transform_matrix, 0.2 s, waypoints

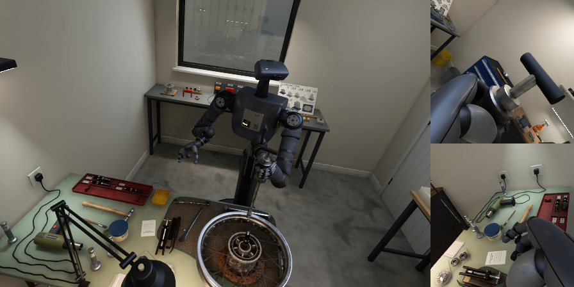R 479 -201 334, 71 41 -58, 50 -87 0, 49, tips 15 3 124, 15 91 125, 6 44 74, -10 40 66, -21 39 59. L 612 235 582, 100 -10 -1, -9 -100 3, 0, tips 15 -42 120, 18 -52 122, 5 -50 120, -12 -49 117, -29 -64 109. Base. Camera 1357 410 1157, -75 -38 -54, -51 85 11
right matrix: 0.499 0.499 0.709 0.479 0.288 -0.867 0.407 -0.201 0.817 0.001 -0.576 0.334; gripper: 0.049; thumb: 0.015 0.003 0.124; index: 0.015 0.091 0.125; middle: 0.006 0.044 0.074; ring: -0.010 0.040 0.066; little: -0.021 0.039 0.059
left matrix: 0.012 -0.095 0.995 0.612 0.025 -0.995 -0.095 0.235 1.000 0.026 -0.010 0.582; gripper: 0.000; thumb: 0.015 -0.042 0.120; index: 0.018 -0.052 0.122; middle: 0.005 -0.050 0.120; ring: -0.012 -0.049 0.117; little: -0.029 -0.064 0.109
base: 0.000 0.000 0.000

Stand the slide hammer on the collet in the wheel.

right matrix: 0.498 0.499 0.709 0.478 0.288 -0.867 0.407 -0.201 0.818 0.001 -0.576 0.335; index: 0.015 0.090 0.125; little: -0.021 0.039 0.060
left matrix: 0.027 -0.093 0.995 0.612 0.023 -0.995 -0.094 0.236 0.999 0.026 -0.025 0.584; thumb: 0.018 -0.071 0.106; index: 0.020 -0.037 0.115; middle: 0.005 -0.049 0.119; ring: -0.012 -0.047 0.116; little: -0.030 -0.058 0.108
base: 0.000 0.000 0.003
